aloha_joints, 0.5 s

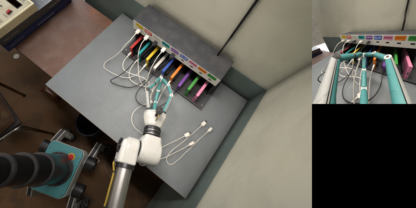R joints -35 37 13 119 55 -5 108, 511 -430 143, 97 16 -17, 4 -81 -58, 5, tips 0 -11 198, 6 4 198, -7 4 198. Torso joints 466. Base. Camera 180 -464 841, 32 3 -95, 33 -94 8
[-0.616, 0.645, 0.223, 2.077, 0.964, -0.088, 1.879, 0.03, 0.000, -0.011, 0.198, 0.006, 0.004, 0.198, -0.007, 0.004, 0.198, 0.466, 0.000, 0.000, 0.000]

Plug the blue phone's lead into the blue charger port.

[-0.328, 0.438, 0.262, 1.921, 1.009, -0.195, 2.022, 0.00, 0.000, -0.004, 0.196, 0.002, 0.001, 0.197, -0.001, -0.002, 0.195, 0.466, 0.000, 0.000, 0.000]
